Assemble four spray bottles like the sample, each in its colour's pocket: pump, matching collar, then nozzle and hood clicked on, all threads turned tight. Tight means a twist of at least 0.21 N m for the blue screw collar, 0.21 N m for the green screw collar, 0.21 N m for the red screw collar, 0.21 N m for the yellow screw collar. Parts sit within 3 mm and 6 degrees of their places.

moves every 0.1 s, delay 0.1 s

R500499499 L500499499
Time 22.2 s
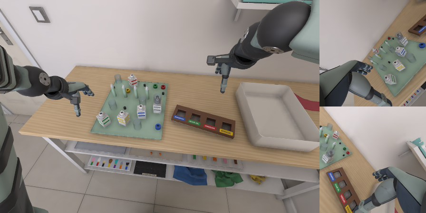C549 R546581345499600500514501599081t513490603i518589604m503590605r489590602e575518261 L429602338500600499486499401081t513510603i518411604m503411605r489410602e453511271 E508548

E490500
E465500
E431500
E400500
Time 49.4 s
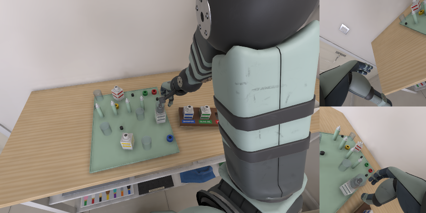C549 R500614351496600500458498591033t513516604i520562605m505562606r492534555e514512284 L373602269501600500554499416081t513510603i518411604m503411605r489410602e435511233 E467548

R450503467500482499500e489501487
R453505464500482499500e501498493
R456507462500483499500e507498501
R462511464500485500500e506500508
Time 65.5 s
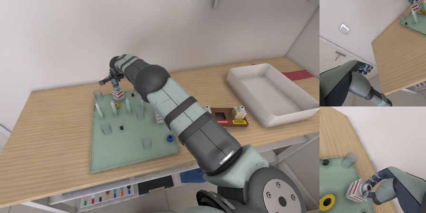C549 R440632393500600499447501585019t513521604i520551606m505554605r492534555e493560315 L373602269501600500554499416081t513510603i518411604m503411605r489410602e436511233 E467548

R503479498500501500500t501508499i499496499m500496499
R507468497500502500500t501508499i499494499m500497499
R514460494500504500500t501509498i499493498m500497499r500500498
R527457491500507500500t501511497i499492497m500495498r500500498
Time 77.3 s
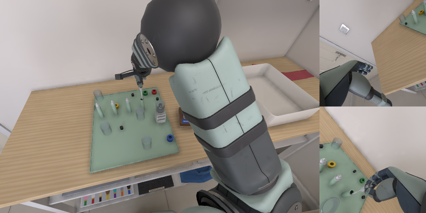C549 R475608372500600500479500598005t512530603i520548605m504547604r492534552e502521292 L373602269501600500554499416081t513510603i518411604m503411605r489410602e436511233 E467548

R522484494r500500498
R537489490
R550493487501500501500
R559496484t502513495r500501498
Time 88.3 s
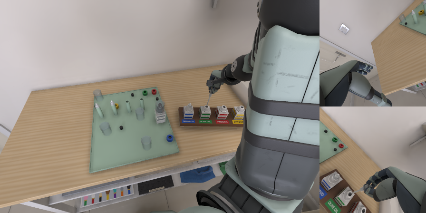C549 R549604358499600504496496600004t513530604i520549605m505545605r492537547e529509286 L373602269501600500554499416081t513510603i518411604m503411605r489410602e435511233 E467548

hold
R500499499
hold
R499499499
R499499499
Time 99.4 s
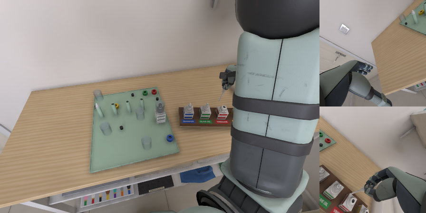C549 R562599358500600504510496599005t512530604i520548605m506548605r492536546e526511290 L373602269501600500553499416081t513510603i518411604m503411605r489410602e435511233 E467548

R510512498500502500500e507506512
Re503503505
R500500498
hold
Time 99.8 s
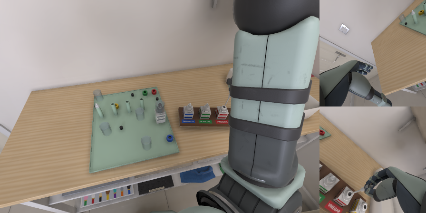C549 R568604357500600505513495599005t512530604i520548605m506548605r492536546e529513296 L373602269501600500554499416081t513510603i518411604m503411605r489410602e435511233 E467548

hold
hold
hold
R499499498
hold
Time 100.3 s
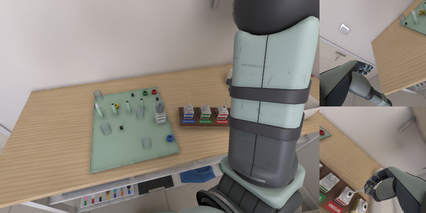C549 R568605357500600505513495599005t512530604i520548605m506548605r492536546e529513296 L373602269501600500553499416081t513510603i518411604m503411605r489410602e435511233 E467548

hold
hold
R500506500501500499500
R500514500
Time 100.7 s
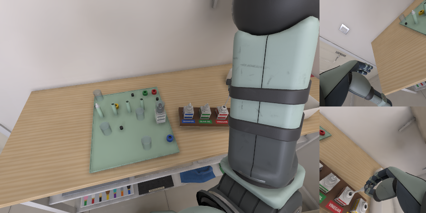C549 R568605357501600505513495599005t512530604i520548605m506548605r492536546e528513296 L373602269501600500553499416081t513510603i518411604m503411605r489410602e435511233 E467548

R499520500
R500523500
R500524499
R500523499
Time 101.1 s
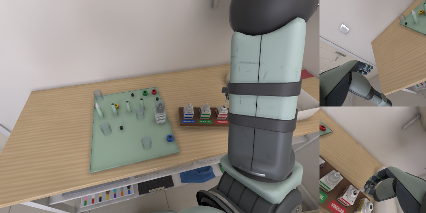C549 R568614357501600505513495599005t512530604i520548605m506548605r492536546e530516301 L373602269501600500553499416081t513510603i518411604m503411605r489410602e435511233 E467548

R500519499
R500514499
R500511499
R500510499
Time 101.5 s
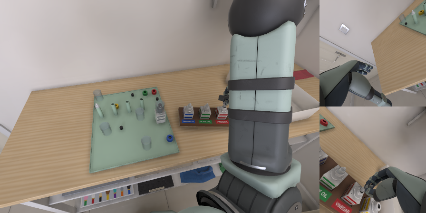C549 R568622357501600505513495599005t512530604i520548605m506548605r492536546e533520306 L373602269501600500553499416081t513510603i518411604m503411605r489410602e435511233 E467548

R500510499
R500509499
R500505499
hold
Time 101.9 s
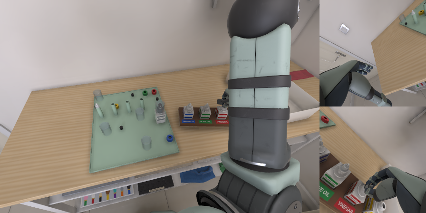C549 R568626357501600505513494599005t512530604i520547605m506547605r492536546e534522310 L373602269501600500554499416081t513510603i518411604m503411605r489410602e435511233 E467548

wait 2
Rt501507498i499495498m499496498
R500500499500501500500t500501500i500499500m500499500
Rt500499500i500501500m500501500
hold
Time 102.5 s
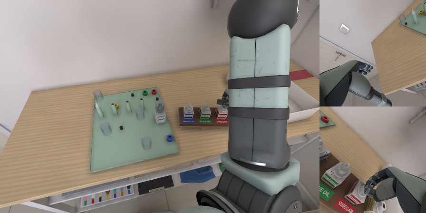C549 R568626357501600505514494599006t512529604i520548605m505547605r492536546e534523310 L373602269501600500553499416081t513510603i518411604m503411605r489410602e435511233 E467548

Rt500500499i500501500m500502500
R500498499t500499500i500502500
R500491499t500495500i500506500m500506500
R497482499500499500500t501491500i499510499m500511500r500499504
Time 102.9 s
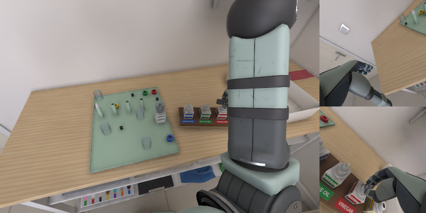C549 R568625357501600505514495599010t512527604i520550605m505550605r492536546e534523310 L373602269501600500554499416081t513510603i518411604m503411605r489410602e435511233 E467548

R483478498500496500500t501493500i500507500m500508500
R466479499500494500500t500497500i500504500m500504500r500499504e467491482
R451484500500493500500r500499505
R441490500499492500500
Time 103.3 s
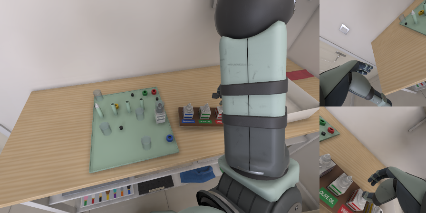C549 R558617358501600505508495600025t512520604i520558605m506558605r492535551e526518304 L373602269501600500554499416081t513510603i518411604m503411605r489410602e435511233 E467548

R438494500499492500500r500499504
R438496500499491500500
R439498500499491500500e468503477
R439499500499491501500e485496477
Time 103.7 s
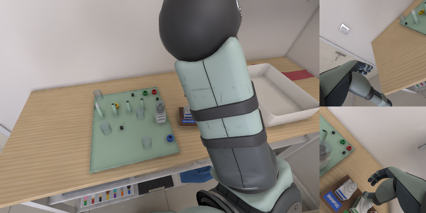C549 R531615358501600503495497600025t512521604i520558605m506558605r492534555e507519294 L373602269501600500554499416081t513510603i518411604m503411605r489410602e436511233 E467548

R440499501500492501500e499491481
R440499501500492500500e506491487
R439499501499491500500e509493495
R438499501499491500500e508497502
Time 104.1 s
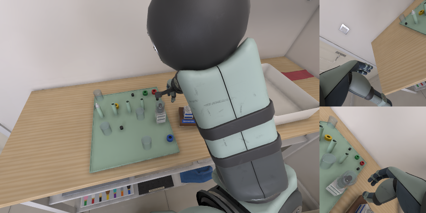C549 R505615359500600503482497598025t512521604i520558605m506558605r492534555e505516286 L373602269501600500554499416081t513510603i518411604m503411605r489410602e436511233 E467548

R438499501499491501500e500502505
R437499501499491501500e495506509
R438500500500491500500e494509513
R438500500500491500500e489512513
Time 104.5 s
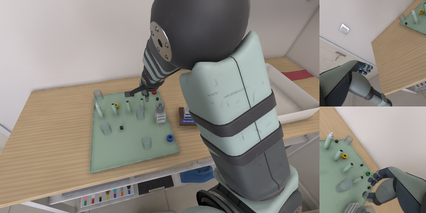C549 R477615359499600501469499595025t512521604i520558605m506558605r492534555e505517287 L373602269501600500554499416081t513510603i518411604m503411605r489410602e436511233 E467548

R439501500499491500500e486516515
R439501501499491500500e482519513
R439502501500491500500e482523515
R440504500500491500500e480526515
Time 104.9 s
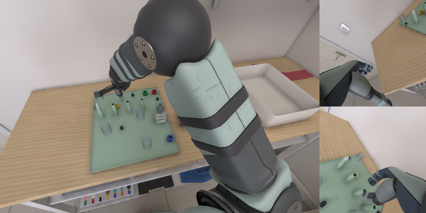C549 R451616360500600500457500590025t512521604i520558605m506558605r492534555e500523292 L373602269501600500554499416081t513510603i518411604m503411605r489410602e436511233 E467548

R446506500499492501500e481528516
R454508500500493501500e482529514
R467510500500495500500e485525510
R480510500500496500500
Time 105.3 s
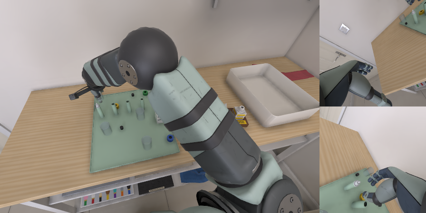C549 R429619360500600499447501585025t512521604i520558605m506558605r492534555e492534298 L373602269501600500554499416081t513510603i518411604m503411605r489410602e436511233 E467548

R492506500
R499502499
hold
hold
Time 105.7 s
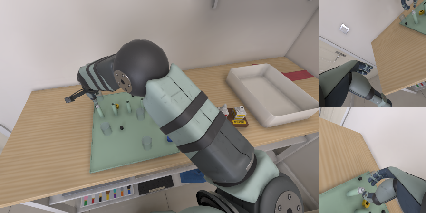C549 R425622360500600498445501584025t512521604i520558605m506558605r492534555e489539299 L373602269501600500554499416081t513510603i518411604m503411605r489410602e436511233 E467548

hold
hold
R502499501
R503499501
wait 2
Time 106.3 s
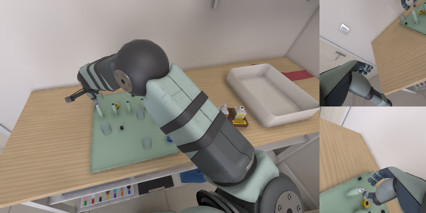C549 R425622360500600499445501584025t512521604i520558605m506558605r492534555e489539300 L373602269501600500553499416081t513510603i518411604m503411605r489410602e436511233 E467548

hold
R501506499
R501514499
R501518499
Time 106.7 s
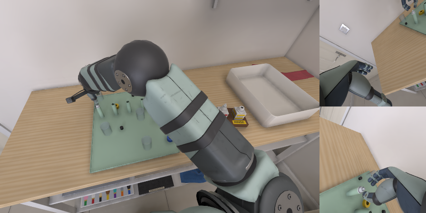C549 R425624360500600499445501584025t512521604i520558605m506558605r492534555e489539300 L373602269501600500554499416081t513510603i518411604m503411605r489410602e436511233 E467548

R501516500
R501509500
R501503499
hold
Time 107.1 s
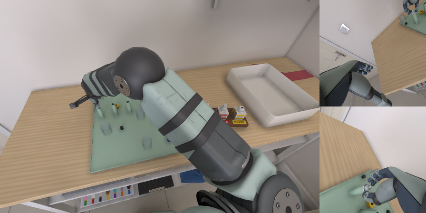C549 R425629360500600499445501584025t512521604i520558605m506558605r492534555e488543301 L373602269501600500553499416081t513510603i518411604m503411605r489410602e436511233 E467548

hold
Ri500499500m500499500
R502499500500501501500t500504500i500495500m500496500
Rm500496500
Ri500495500m500496500
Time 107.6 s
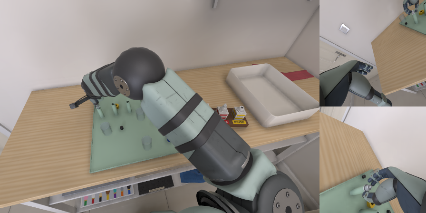C549 R425630360499600499446501584023t512522604i520557605m505557605r492534555e488543301 L373602269501600500554499416081t513510603i518411604m503411605r489410602e436511233 E467548

R501499499t500503500i500495500m500496500
Rt500503500i500495500m500496500
Ri500495500m500496500
R501497499t500503500m500495500
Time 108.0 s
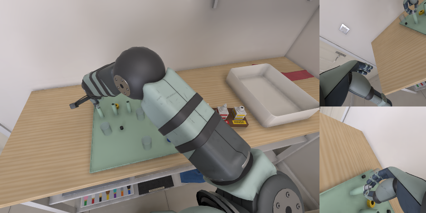C549 R425630360499600499446501584013t512526604i520550605m505552605r492534555e488543301 L373602269501600500554499416081t513510603i518411604m503411605r489410602e436511233 E467548

R501488499t500503500
R502478499500499500500t501500500m500499500
R502468499t501505499i499496499m500498499
R502462499t501512496i498493497m499496497r500500498
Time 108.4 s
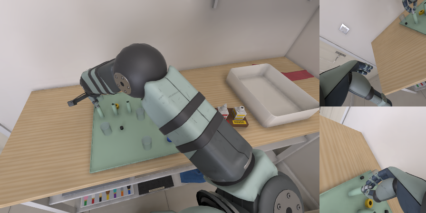C549 R425625360499600499446501584009t512527604i520548606m506548605r492534555e489540300 L373602269501600500553499416081t513510603i518411604m503411605r489410602e436511233 E467548

R501460499t501517494i498492497m499494497
R502461499t501510497i499495498m500496498r500500497
R505467499500501500500t502510497i499494498
R511475499500502500500m500495498r500500498
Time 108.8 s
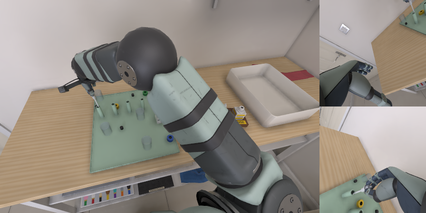C549 R425609360499600499445501584005t512529604i520547605m505548604r492534553e492533297 L373602269501600500554499416081t513510603i518411604m503411605r489410602e436511233 E467548

R526479499500504500500r500500498
R541480499500507500500e526476494
R555483499500509500500t501511496r500500498
R563488498500509500500i498493498r500500498
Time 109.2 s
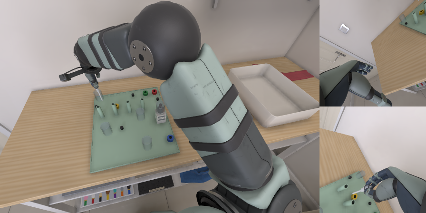C549 R435599360499600499451500587006t512529604i520546605m505547605r492534551e500524293 L373602269501600500553499416081t513510603i518411604m503411605r489410602e436511233 E467548

R566492499501510500500t501512496r500500498
R565496498501510500500i498493497r500501498
R565498498500510500500t502512496m500494498
R565499498500510500500
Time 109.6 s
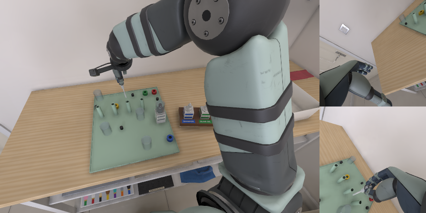C549 R462595359499600500463499593005t512529604i520546606m505547605r492534548e516513289 L373602269501600500553499416081t513510603i518411604m503411605r489410602e436511233 E467548

R565499498500510500500t502513496r500501499
R562499498500509500500i499492497m499494497
R550499498500507500500
R536500498500506499500t502514495i498492497r500501500
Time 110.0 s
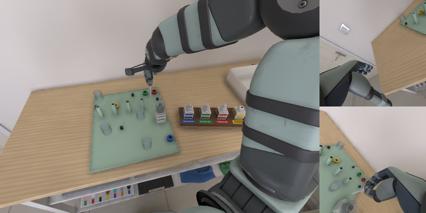C549 R489594359498600501477499597005t512529604i520546605m505547605r492535547e532508284 L373602269501600500553499416081t513510603i518411604m503411605r489410602e435511233 E467548

R529501499501505499500t503515495m500493497e498497489
R528500499501504499500e473496479
R536498498500505500500e465497476
R550497497501508500500e476500483
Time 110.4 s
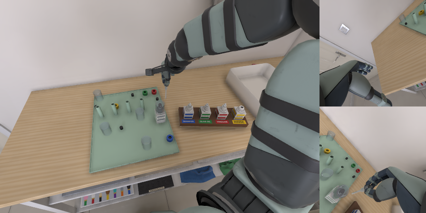C549 R503595359499600502485498599005t512530604i520546605m505547605r492536547e531506278 L373602269501600500554499416081t513510603i518411604m503411605r489410602e435511233 E467548

R562498498501509500500e492500492
R566499498501510500500e503500500
R567500498500510500500e504500506
R566501498500510500500e498503513
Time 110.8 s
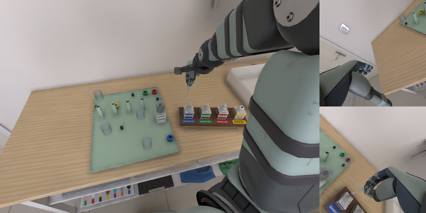C549 R527594358500600503497497600005t512530604i520546605m505547605r492536547e526505274 L373602269501600500553499416081t513510603i518411604m503411605r489410602e435511233 E467548

R564501498500510499500e494506520
R564501498501510499500e496508527
R564503498501510500500e501510534
R565506497501510500500e506514540
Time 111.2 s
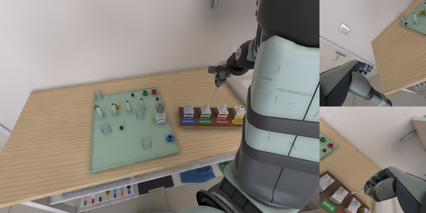C549 R555595358500600503512497599005t512530604i520546605m505547605r492536547e526507281 L373602269501600500553499416081t513510603i518411604m503411605r489410602e435511233 E467548

R562509497501509499500e515515537
R555512498501508499500e525511528
R541515498501507499500
R525517498500505500500
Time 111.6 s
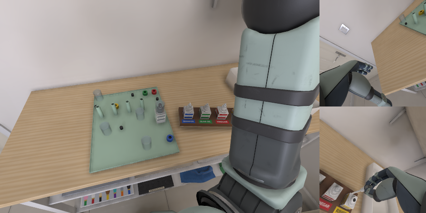C549 R581599357501600504525496597005t512530604i520546605m505547605r492536547e532513295 L373602269501600500553499416081t513510603i518411604m503411605r489410602e435511233 E467548

R512513498
R503506499
hold
R499499498
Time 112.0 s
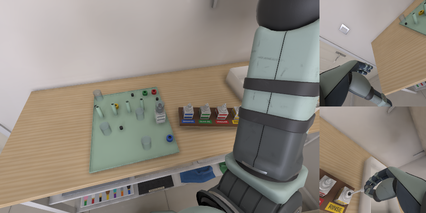C549 R588604357501600504529496596005t512530604i520546605m505547605r492536547e538515300 L373602269501600500554499416081t513510603i518411604m503411605r489410602e435511233 E467548

hold
hold
hold
R499499498
hold
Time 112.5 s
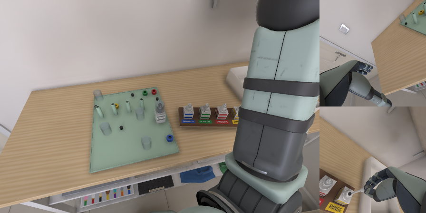C549 R588604357502600504529496595005t512530604i520546605m505547605r492536547e538515300 L373602269501600500554499416081t513510603i518411604m503411605r489410602e435511233 E467548

hold
hold
R499506499502501498500
R498514500503501497500
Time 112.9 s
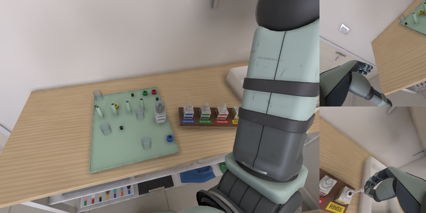C549 R588604357502600505530495595005t512530604i520546605m505547605r492536547e538515300 L373602269501600500553499416081t513510603i518411604m503411605r489410602e435511233 E467548

R498520500
R500522500
R500523499
R500523499
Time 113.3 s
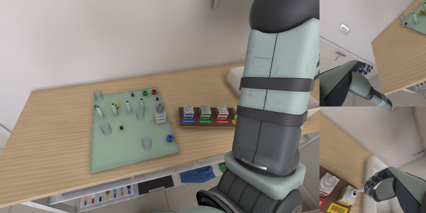C549 R587613357504600507530492595005t512530604i520546605m505547605r492536547e539518304 L373602269501600500553499416081t513510603i518411604m503411605r489410602e435511233 E467548

R500519499
R500514499
R499511499
R499510498
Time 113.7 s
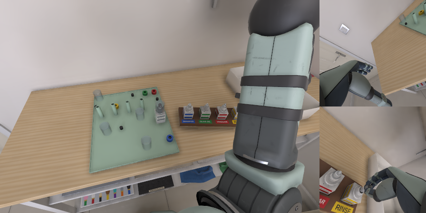C549 R587621357504600507530492595005t512530604i520546605m505547605r492536547e542522309 L373602269501600500553499416081t513510603i518411604m503411605r489410602e435511233 E467548

R500509499
R500509499t501514495m499493496
R500505499
hold
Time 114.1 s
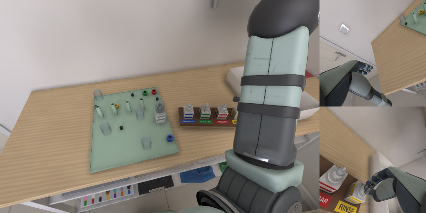C549 R587626357504600507530492595005t512530604i520546605m505547605r492536547e544524311 L373602269501600500554499416081t513510603i518411604m503411605r489410602e435511233 E467548

hold
Rt501507498i499496499m500496499
R500500499500501500500t501500500i500499500m501500500
Rt500499500i500501500m500501500
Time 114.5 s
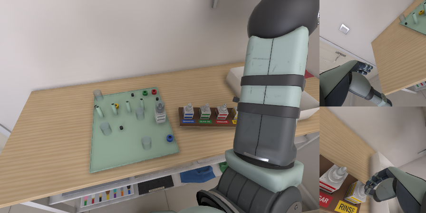C549 R587626357504600507530492595005t511529604i520547606m505547605r492536547e544524311 L373602269501600500554499416081t513510603i518411604m503411605r489410602e435511233 E467548

hold
Rt500499500i500501500m500501500
R500498499i500502500m500501500
R500490499t500495500i500506500m500506500
